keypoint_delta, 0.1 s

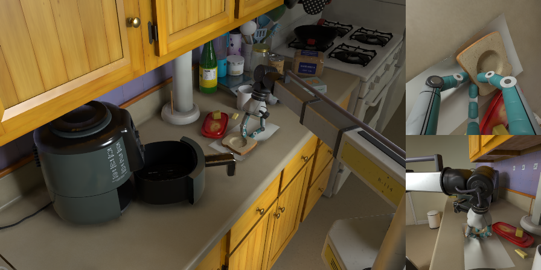R 174 854 1206, -25 93 -26, -95 -19 25, 18, tips 0 -19 145, 14 8 144, -14 8 144. Camera 881, 0 58 81, 100 0 0

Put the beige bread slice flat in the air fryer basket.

R500500499504502500496501502t500498501i503501501m497502501
